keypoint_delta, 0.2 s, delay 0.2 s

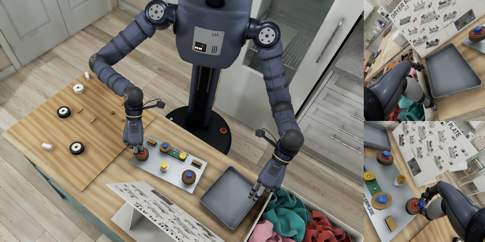R -123 974 552, 0 100 0, 2 0 -100, 12, tips 15 32 124, 24 59 125, 5 59 125, -9 40 59, -21 40 53. L 335 957 395, 0 100 0, 54 0 84, 96, tips 15 12 123, 24 -105 124, 6 -106 125, -10 -40 66, -21 -39 60. Base. Camera 1075, 4 82 58, 100 -5 0

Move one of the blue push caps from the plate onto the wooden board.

R466494521505499489495499513t502523491i498489496m501491495r499501498l500501499 L500500500t500500500i500500500m500500500r500500500l500500499 B500500500
